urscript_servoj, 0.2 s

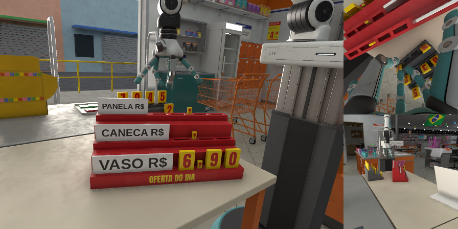R joints 19 36 104 1 41 78, 560 -171 251, -1 2 -100, -14 -99 -1, 21, tips 0 -19 147, 112 -36 129, 11 15 146, -11 15 146, -112 -36 129. Torso joints 857. Base. Camera 924 474 338, -50 -82 -26, -86 51 6
servoj([0.3368, 0.6302, 1.8105, 0.0187, 0.7137, 1.3604])
rq_move(221)
set_thumb([0.000, -0.019, 0.147])
set_index([0.112, -0.036, 0.129])
set_middle([0.011, 0.015, 0.146])
set_ring([-0.011, 0.015, 0.146])
set_little([-0.112, -0.036, 0.129])
set_torso([0.857])
set_base([0.000, 0.000, 0.0000])

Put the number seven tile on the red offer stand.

servoj([0.4151, 0.6892, 1.6717, 0.0036, 0.7858, 1.2590])
rq_move(220)
set_index([0.112, -0.036, 0.130])
set_little([-0.113, -0.036, 0.129])
